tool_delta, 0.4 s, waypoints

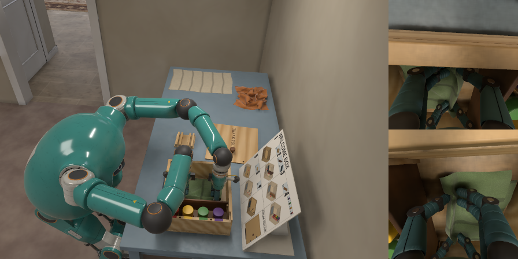R -5 1059 854, 2 100 -2, 5 2 100, 11, tips 0 -14 144, 12 14 146, -12 14 146. L 128 1056 846, -4 100 0, -6 -1 -100, 11, tips 0 14 144, 12 -14 146, -12 -14 145. Base. Camera 1090, 2 63 77, 100 -4 0

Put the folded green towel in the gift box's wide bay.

R499504491500500500516t500492502i500507501m500507501 L500496492500500500520t500512502i500493501m500492502 B500500500
